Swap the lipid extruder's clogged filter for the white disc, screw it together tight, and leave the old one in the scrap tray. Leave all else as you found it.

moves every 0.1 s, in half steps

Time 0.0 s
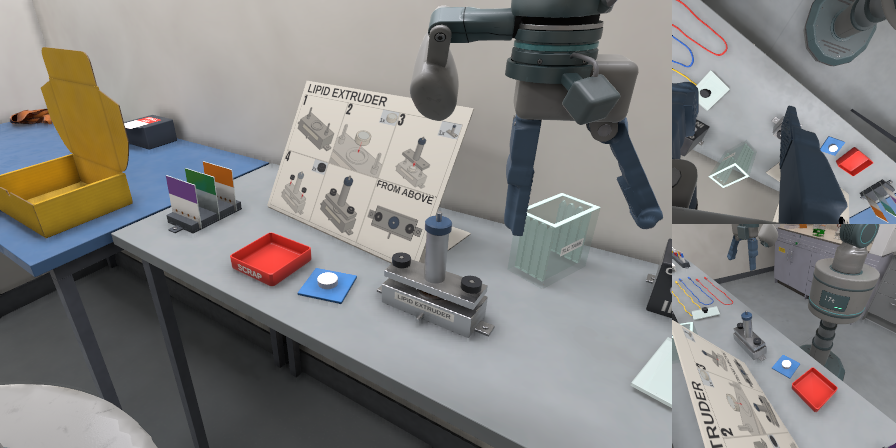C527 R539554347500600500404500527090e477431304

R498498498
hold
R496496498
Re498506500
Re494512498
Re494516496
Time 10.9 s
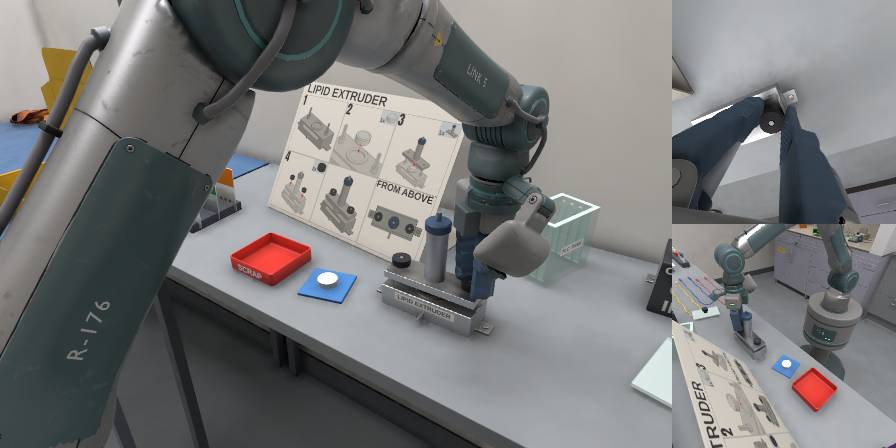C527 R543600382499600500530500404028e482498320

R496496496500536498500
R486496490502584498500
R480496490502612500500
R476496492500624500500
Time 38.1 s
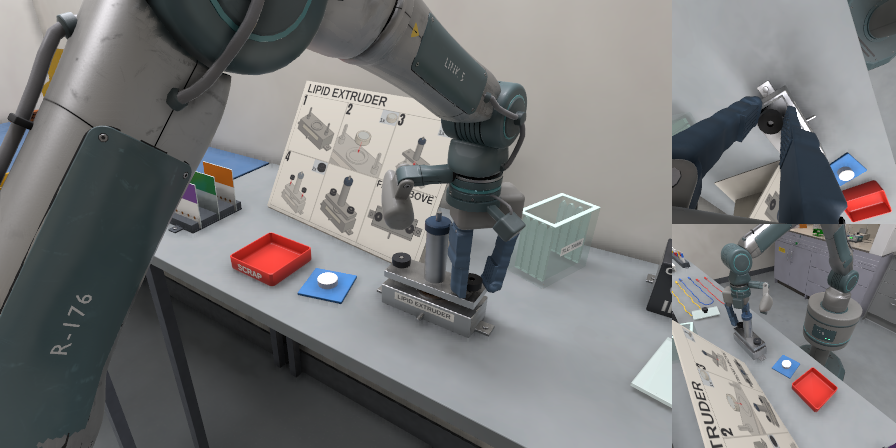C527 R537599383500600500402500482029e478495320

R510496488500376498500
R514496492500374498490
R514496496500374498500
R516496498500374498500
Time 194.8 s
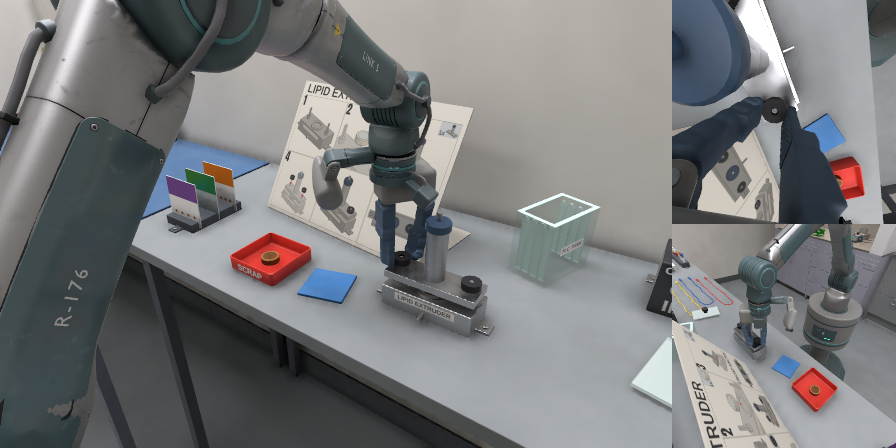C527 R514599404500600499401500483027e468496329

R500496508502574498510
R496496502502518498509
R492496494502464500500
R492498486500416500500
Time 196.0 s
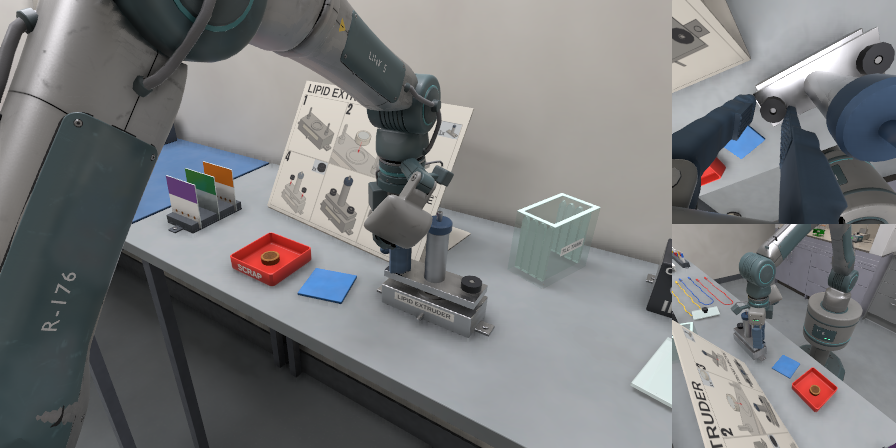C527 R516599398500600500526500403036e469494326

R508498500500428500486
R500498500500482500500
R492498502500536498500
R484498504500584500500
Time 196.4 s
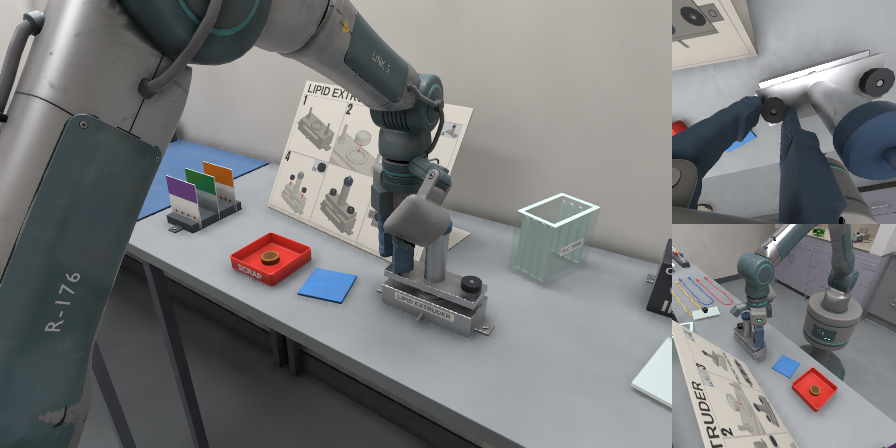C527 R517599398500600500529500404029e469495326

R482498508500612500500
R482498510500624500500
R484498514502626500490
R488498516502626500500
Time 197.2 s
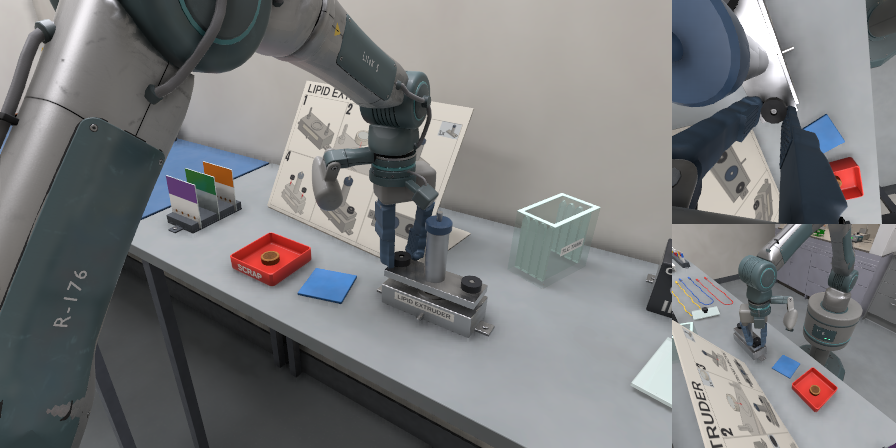C527 R514599404500600499401499483028e469497329

R502498510502578498500
R500498506502544498500
R498498504502518498500
R498498502502504498500
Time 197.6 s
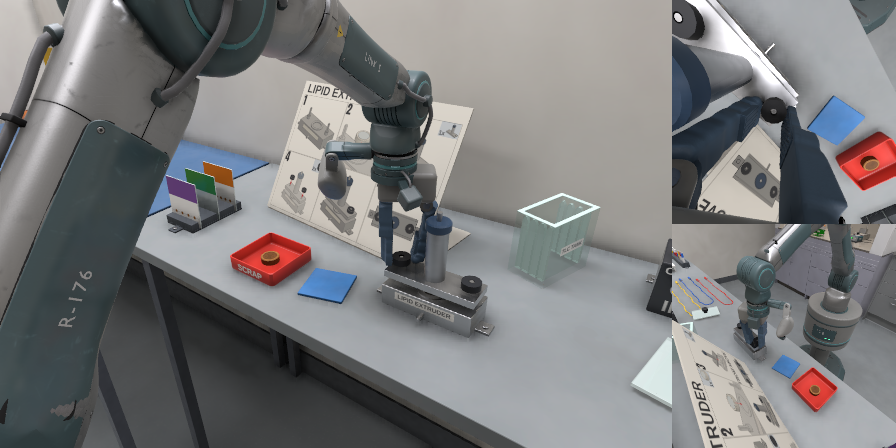C527 R514599405499600499400500510028e469497330

hold
hold
R494498498502474498510
R492498494502444498507
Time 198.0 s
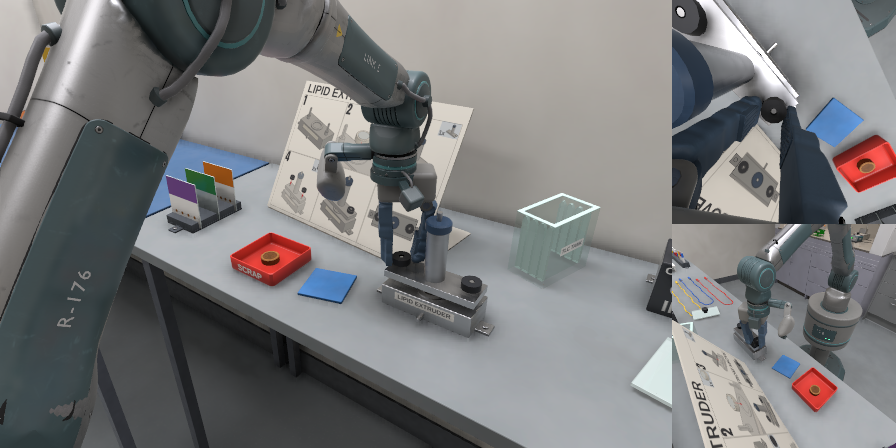C527 R514599405500600499400500506029e469497330

R490498486500410498500
R492496480500390500500
R496496478500378500500
R502496478500374500500
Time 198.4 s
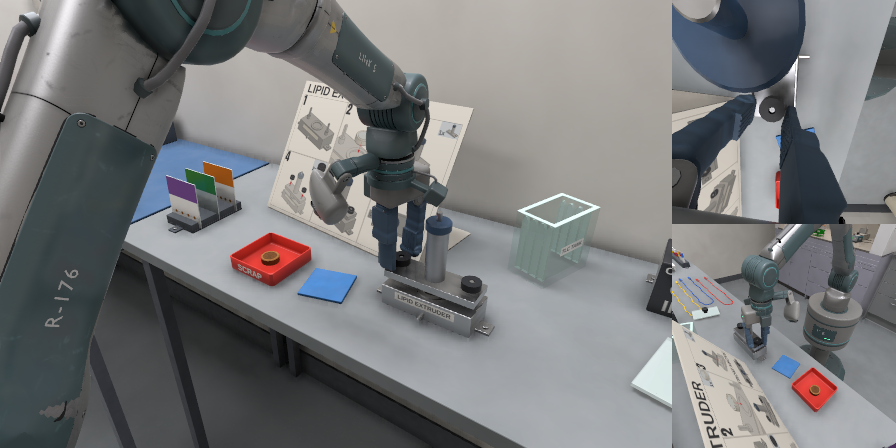C527 R513599401500600500427500431036e468495327

R508496480500374500500
R510498482498374500500
R514498488500374500500
R514498492500378498500
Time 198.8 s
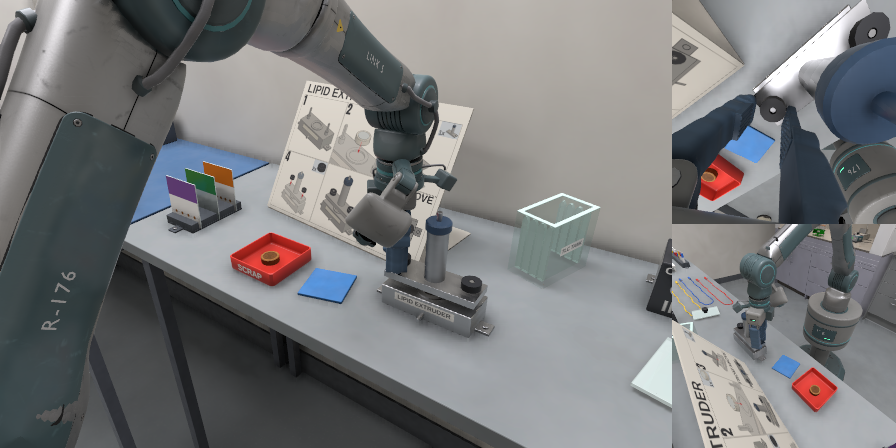C527 R515599399499600500506500400036e469494326

R514496496500398498500
R508496498498426498486
R500498502500482500500
R492498502500536500500
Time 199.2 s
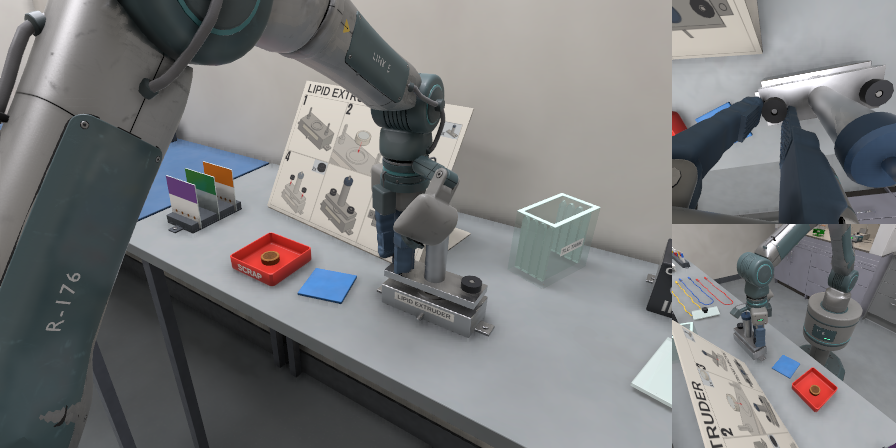C527 R517599399500600500541500409027e469495326

R486498504500584500500
R482498506500612500500
R482498510502624500492
R484498512502626500500
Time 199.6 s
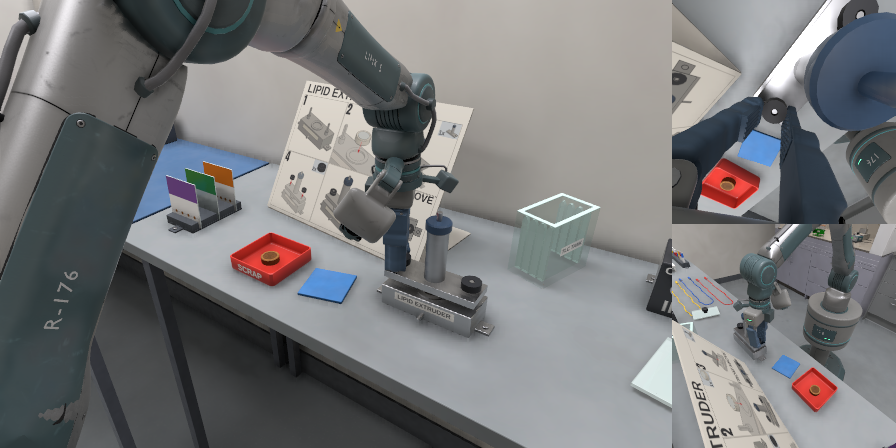C527 R515599400500600499478500403027e468495327

R488498514502626500500
R490498516502626500500
R494498518502626500500
R498498518502622500500
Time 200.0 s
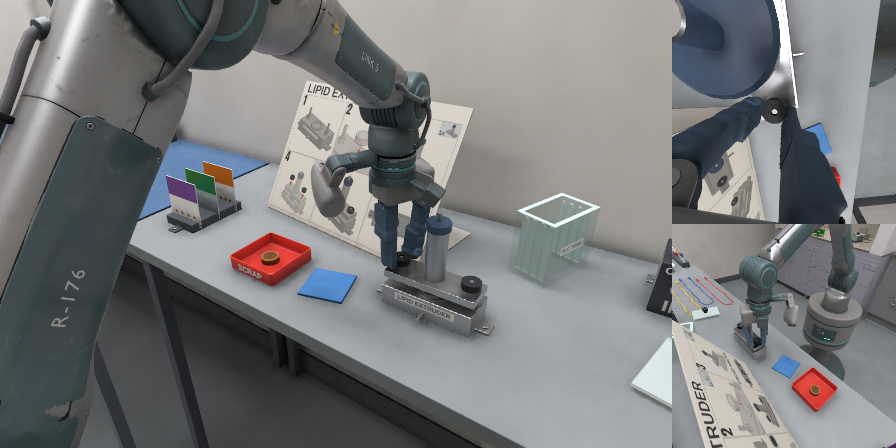C527 R514599403500600499407500464027e468496329

R500498514502604500500
R500498510502574500510
R496498504502518500509
R492498496502464498500
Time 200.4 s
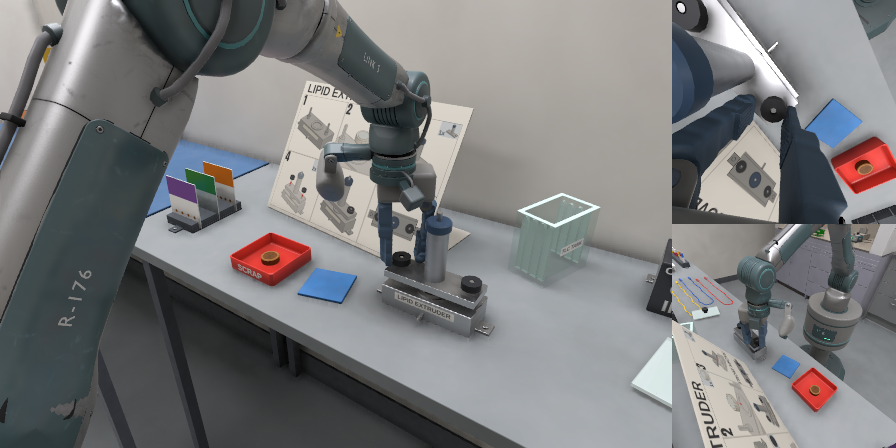C527 R514600405500600499400500503036e469497330

R492496486502416500500
R492496480500388500500
R498498478500376500500
R502498478500374500500
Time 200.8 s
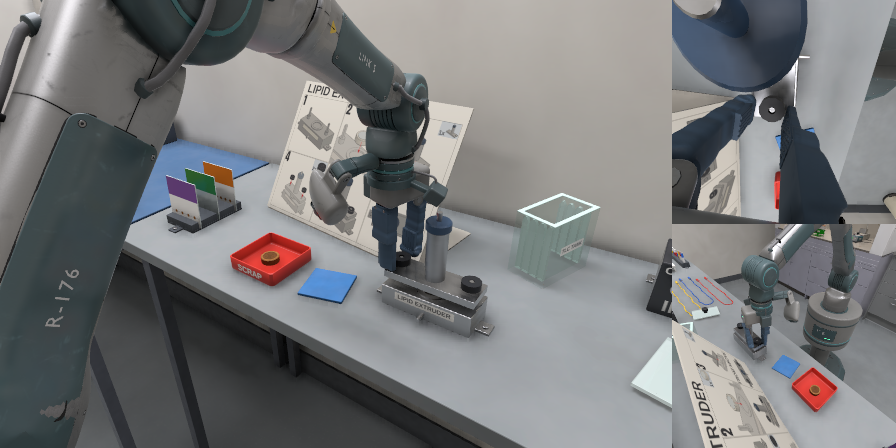C527 R513600401500600500428500431036e468495328

R508496480500374500500
R510498482500374500500
R512498488500374500500
R514498492500378498500
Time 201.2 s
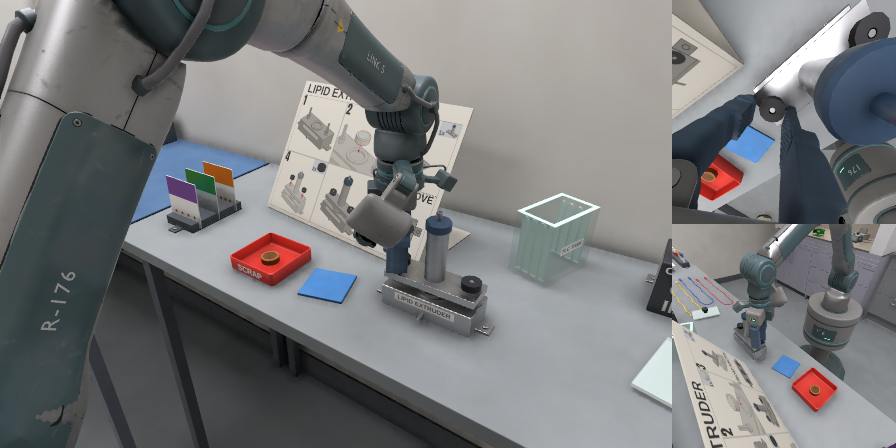C527 R515600398499600500506500400036e469494326

R514496498500398498500
R510496500500428498486
R500498500500482500500
R492498502500536500500
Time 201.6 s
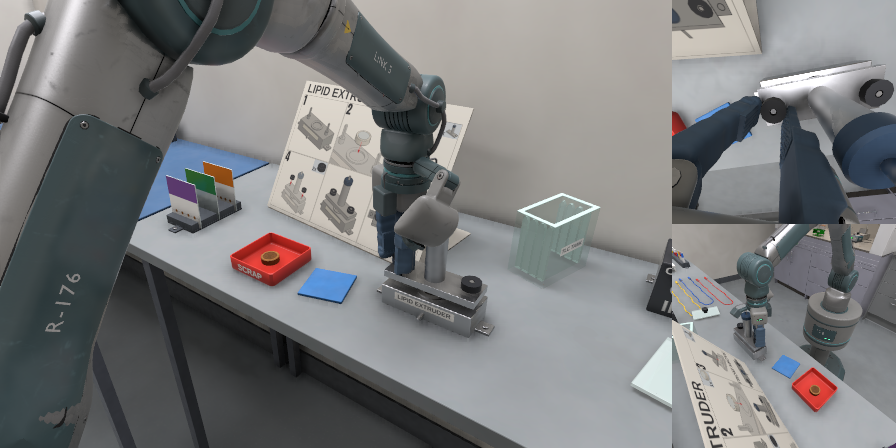C527 R517600398500600500541500409029e470495326

R484498504500584500500
R482498508500612500500
R482498510500624500500
R484498514500626500490
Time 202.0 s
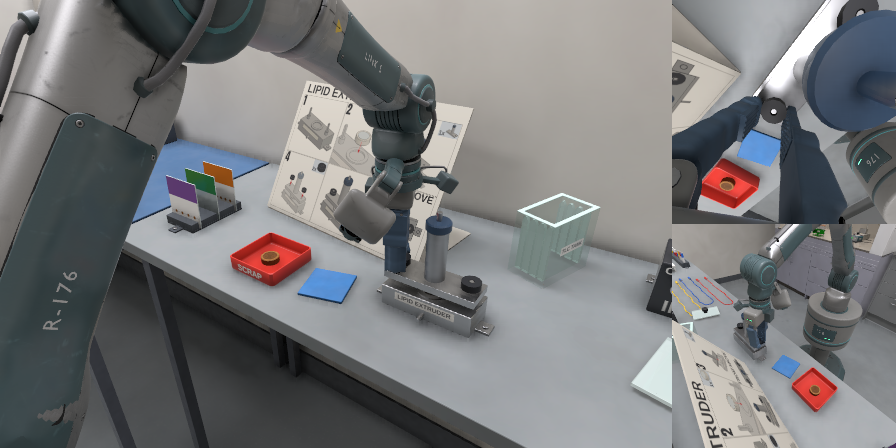C527 R515600400500600499467500406028e468495327

R488498516502626500500
R492498518502626500500
R496498518502626500500
R498498518502622500500
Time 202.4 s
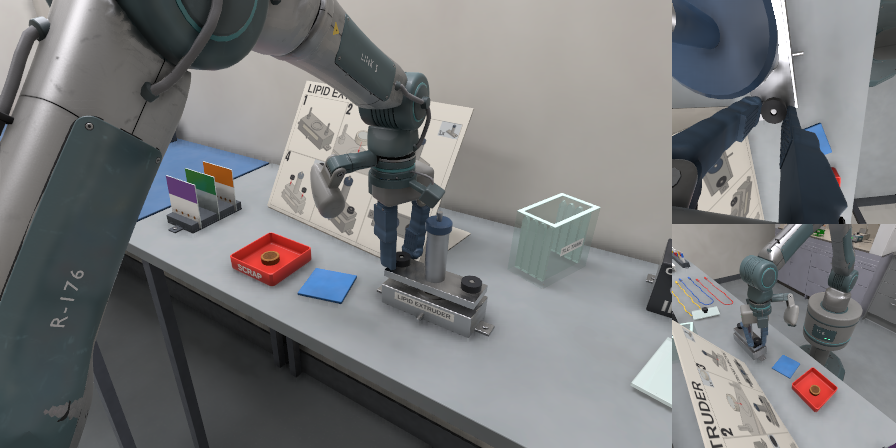C527 R513600402500600499411500454028e468496329

R502498516502604500500
R502498510502574500510
R498498504502518500507
R494498496502464498500
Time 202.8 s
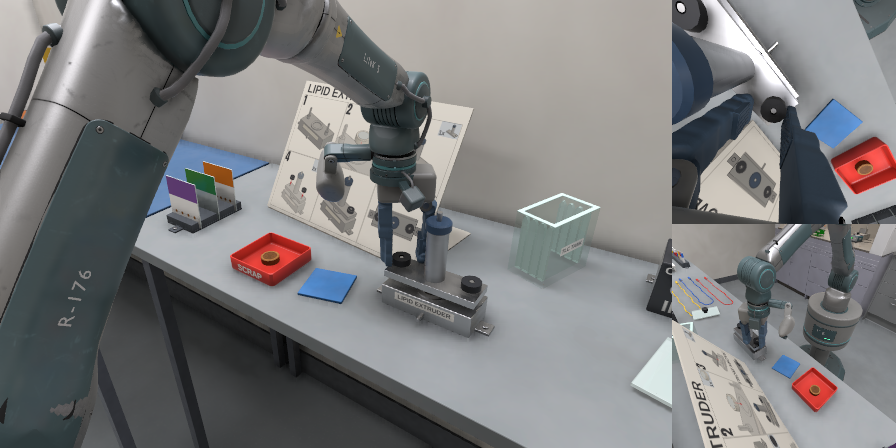C527 R514600405500600499400500499037e469497330

R492496486502416500500
R492496480500388500500
R496496478500376500500
R500498478500374500500
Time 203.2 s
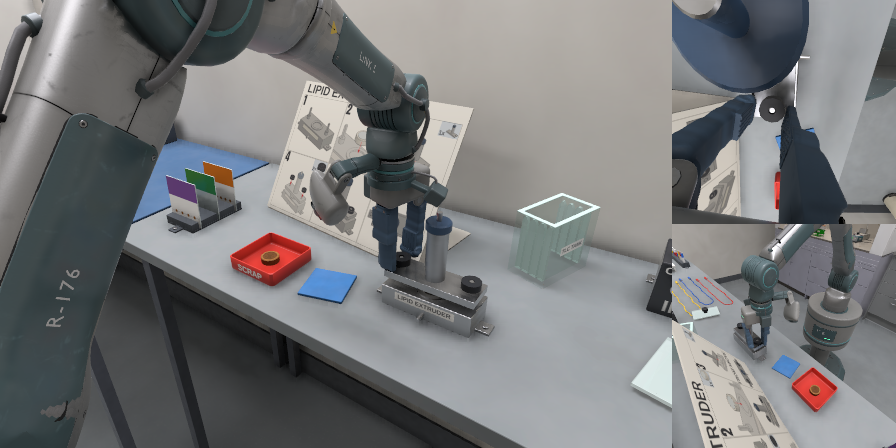C527 R513600401500600500428500431036e468495328

R506496480500374500500
R512498482500374500500
R514498488500374500500
R516498492500380498500
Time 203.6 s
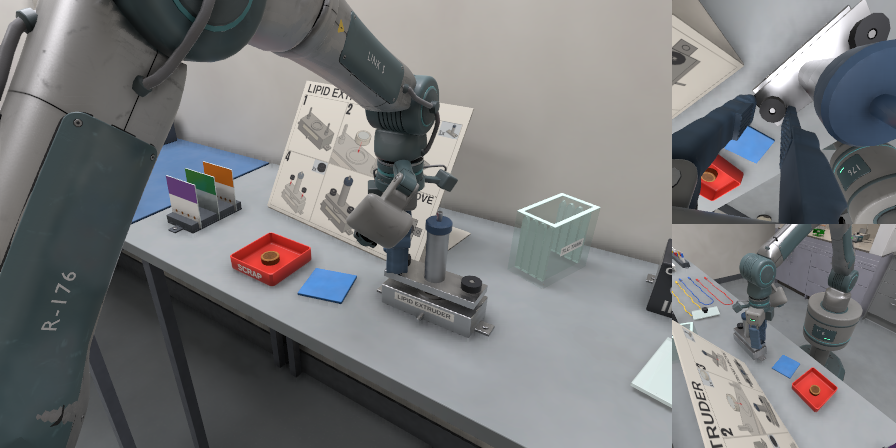C527 R516600398499600500506500400036e469494326

R512498496500398498500
R508496500500426498486
R500496500500482500500
R492498502500536500500
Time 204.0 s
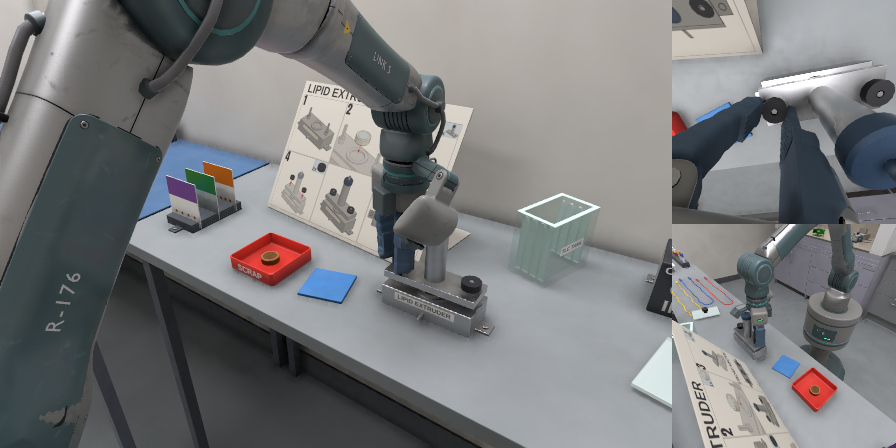C527 R517600399500600500541500409027e470495326

R486498502500584500500
R482498506500610500500
R484498510500624500492
R484498512500626500500
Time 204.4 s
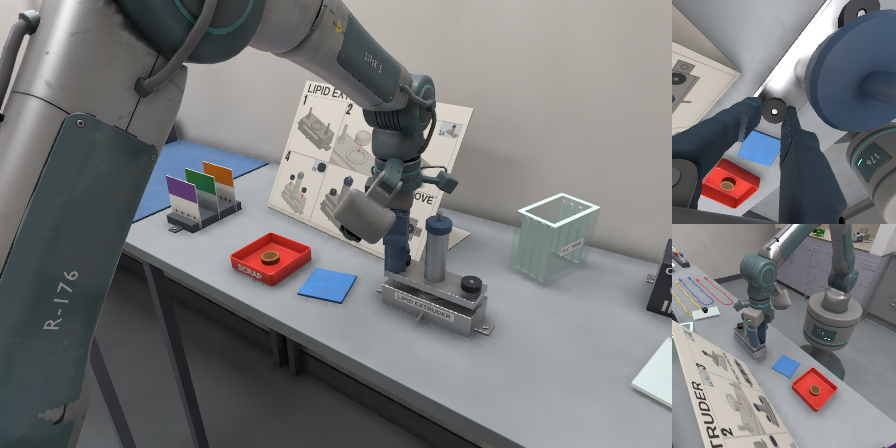C527 R515600400500600500467500406027e468495327

R488498514500626500500
R492498516502626500500
R494498516502626500500
R498498516502622500500
